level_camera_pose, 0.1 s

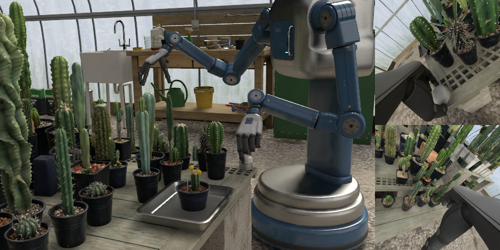R -195 303 2443, 0 100 0, -93 0 -36, 136, tips 21 -15 175, 30 148 177, 6 149 178, -18 150 173, -40 147 146. L 251 582 1817, 4 100 -3, 43 1 90, 39, tips 21 -24 176, 22 -106 178, 8 -62 106, -14 -57 94, -30 -55 84. Camera 1101, -1 23 97, 100 3 0
R451576861500600500407500464136t500500500i500500500m500500500r500500500l500500500 L563646704504600497543501590039t500500500i500500500m500500500r500500500l500500500

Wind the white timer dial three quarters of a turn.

L563646704504600497543501590037t500497500i499505500
